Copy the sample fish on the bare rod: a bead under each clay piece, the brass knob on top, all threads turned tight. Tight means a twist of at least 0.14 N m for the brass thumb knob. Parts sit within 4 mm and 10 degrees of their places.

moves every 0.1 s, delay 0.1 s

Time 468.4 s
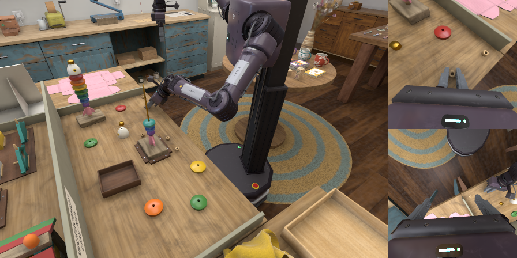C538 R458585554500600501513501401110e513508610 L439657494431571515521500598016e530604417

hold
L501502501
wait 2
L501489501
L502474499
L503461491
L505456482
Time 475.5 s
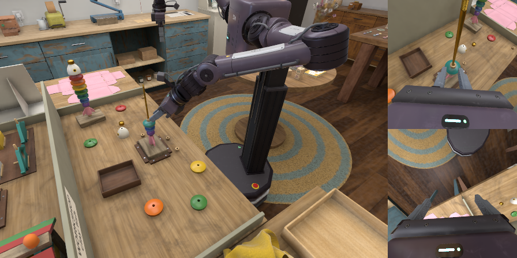C538 R458585554500600501513501401110e513508611 L468616411431571515521500598028e585538385

L532513466500501500540
L526523461500501500537
L522527459
L521527459
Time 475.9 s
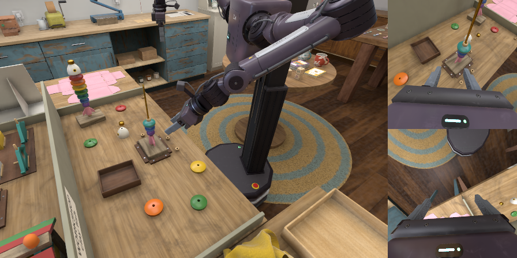C538 R458585555500600501513501401110e513508610 L483620398431571516522500598062e594526391

L521527460
L521527460
L521527460
L521527460e490524489
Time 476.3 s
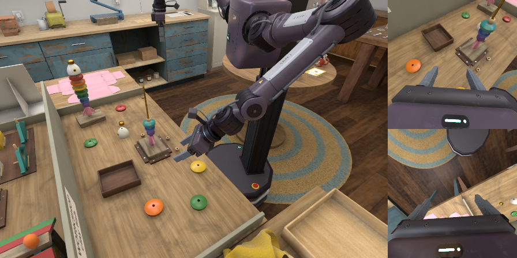C538 R458585554500600501513501401110e513508610 L492632379431571516522499598071e592527390

L521526460
L520526460
L520525462
L516520470499499500500
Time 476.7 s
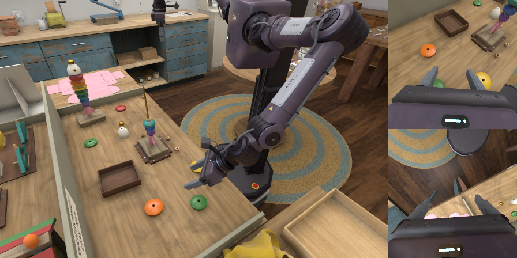C538 R458585554500600501513501401110e513508610 L501644361431571516522499598071e589535387

L512514480
L507507491
hold
hold
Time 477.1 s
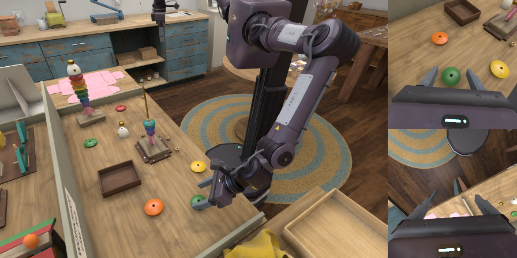C538 R458585554500600501513501401110e513508610 L506651350431571515521500598071e586540385

L501508501
L501515501
L500515501
L500512501
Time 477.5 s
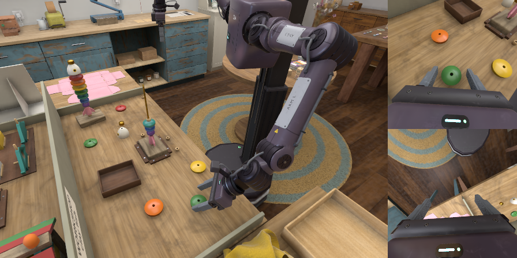C538 R458585555500600501513501401110e513508610 L506654350431571515521500598071e585543384

L501506502
hold
hold
L501500502500500500478
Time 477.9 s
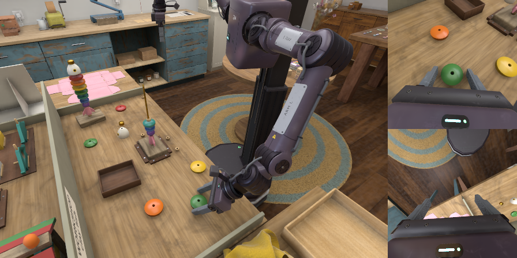C538 R458585554500600501513501401110e513508610 L506657350431571515521500598071e583545383

L501500501
hold
hold
hold
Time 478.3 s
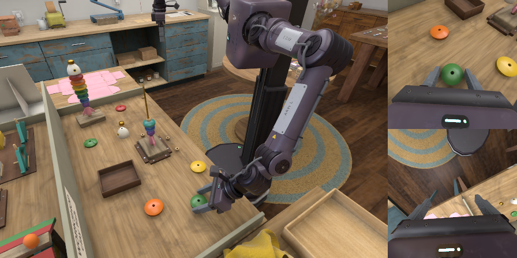C538 R458585554500600501513501401110e513508610 L506657350431571515521500598055e583545383

hold
L501500502500500500494
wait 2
L501487502
L500472503
L495459509
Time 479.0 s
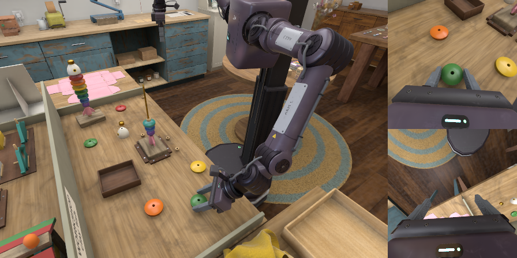C538 R458585554500600501513501401110e513508610 L506655350431571515521500598054e584544384

L490454517
L484455524e510483507
L480459530
L479461532
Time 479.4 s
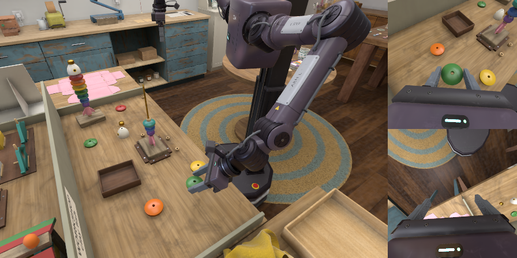C538 R458585555500600501513501401110e513508610 L501637357431571515521500598054e591531388

L479462532
L479461532
L479461532
L479461532
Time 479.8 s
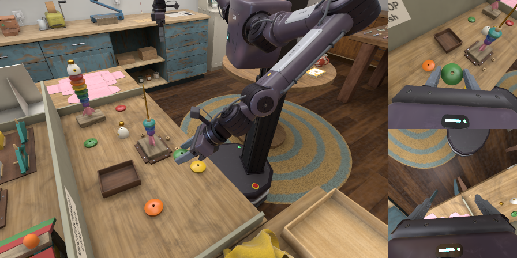C538 R458585554500600501513501401110e513508610 L491620370431571515521500598054e595522393

L479461532
L478461532
L478461532
L479461532
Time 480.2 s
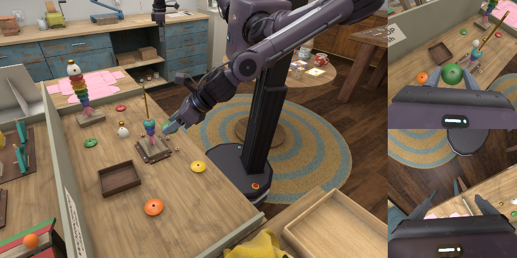C538 R458585554500600501513501401110e513508610 L481602383431571515521500598054e597518397

L479462532
L478463533
L478465535
L476476536500501501500
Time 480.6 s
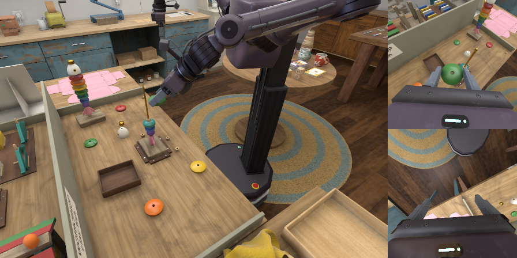C538 R458585554500600501513501401110e513508610 L471586397431571515521500598054e595517396

L476489537
L479499531
L485504523
L493503513
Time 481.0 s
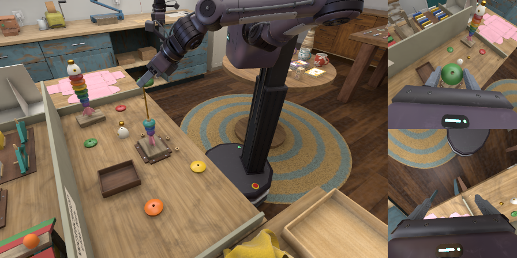C538 R458585554500600501513501401110e513508610 L460580411431571515522500598054e584519392

L499500506
L502499503
hold
hold
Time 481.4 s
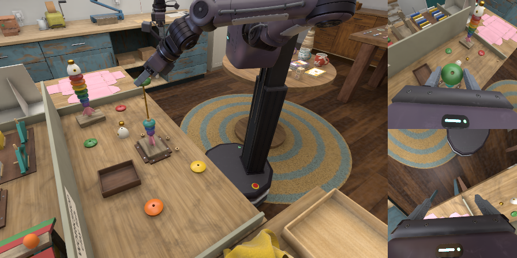C538 R458585554500600501513501401110e513508610 L458581414431570515522500598054e581519391

L501502501
L501505502
L502508502
L502511502
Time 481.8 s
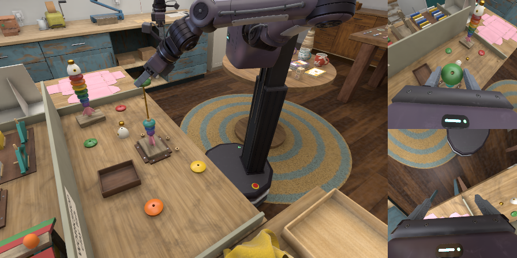C538 R458585554500600501513501401110e513508610 L458582414431570516522500598054e581519391

L501518502
L501527502
L501536502
L502542501
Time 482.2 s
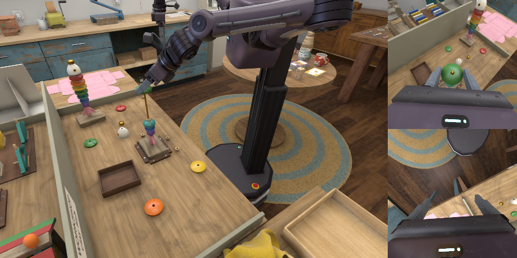C538 R458585554500600501513501401110e513508610 L458590414431571516522500598054e579522389

L502544501
L502543502
L502535502
L502526501
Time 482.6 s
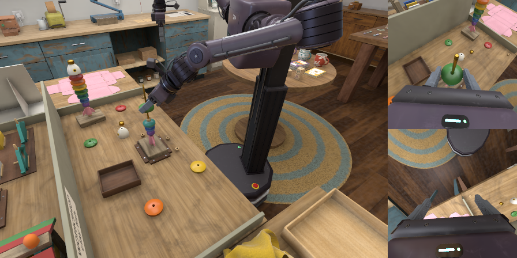C538 R458585554500600501513501401110e513508610 L458609414431570516522500598054e575531385

L502517501
L502511502500499500512
L502505501
hold
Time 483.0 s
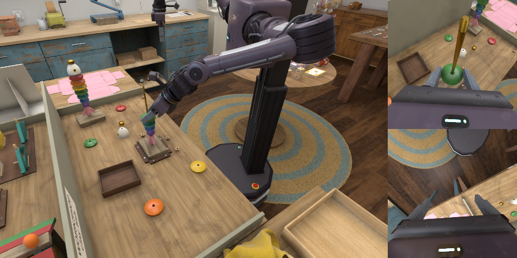C538 R458585554500600501513501401110e513508610 L458618414431570515521500598054e573538383

hold
hold
hold
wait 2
L511493500
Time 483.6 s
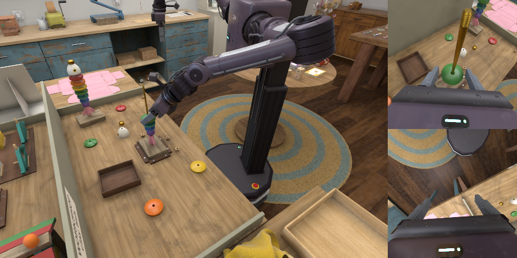C538 R458585554500600501513501401110e513508610 L458618414431570515521500598066e573538383

L522486499500501500468
L530484507
L534489519500501500500
L524502533499502500500
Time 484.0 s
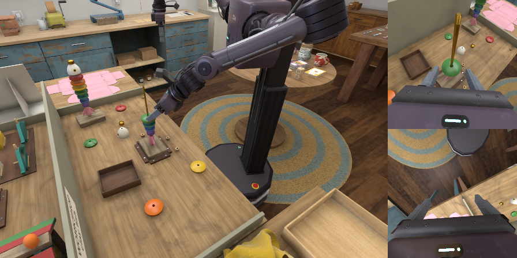C538 R458585554500600501513501401110e513508610 L466614415431570516522500598062e578525388

L511516544500503500500
L501522548
L496520547500502500500
L494514537500502500500
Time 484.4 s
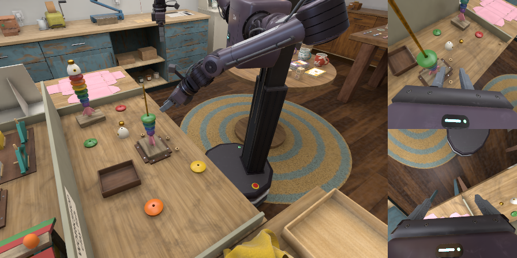C538 R458585555500600501513501401110e513508610 L472618432431570518525500597034e576531385

L494509524
L494506518e502577505
L493506519500501500500e498566509
L492507520e491548511
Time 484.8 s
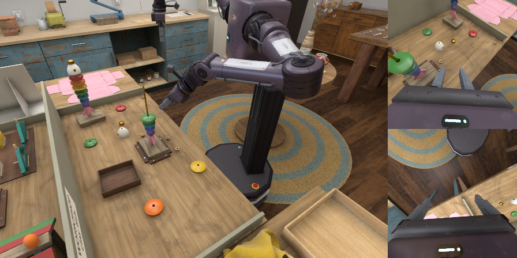C538 R458585554500600501513501401110e513508610 L469623443431570519527500596034e574565382

L487509527500501500500
L482513538500502499500
L478516546
L477516548500502500500
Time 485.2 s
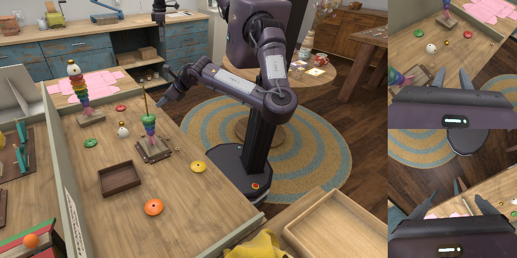C538 R458585554500600501513501401110e513508610 L463627454432571520529500596034e565589390

L477516548
L478515546500502500500
L478515545500502500500
L477516545500502501500
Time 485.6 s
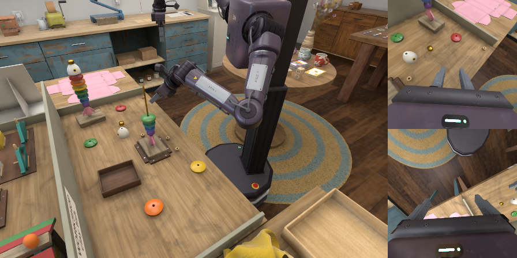C538 R458585554500600501513501401110e513508610 L452634475433571522532500595034e549605405

L477516545
L478516544501501500500
L477516545501502500500e477505529
L477516545e477503529
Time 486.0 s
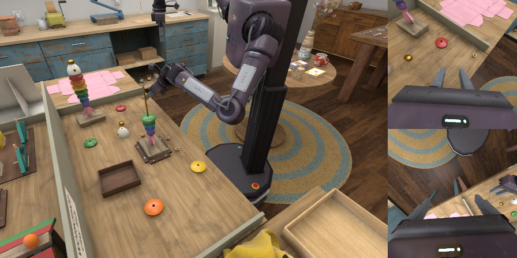C538 R458585554500600501513501401110e513508610 L442641494434571524534500594034e537610419

L477516544500502501500e476499529
L477516544
L480513538501501500500
L485510528501501500500
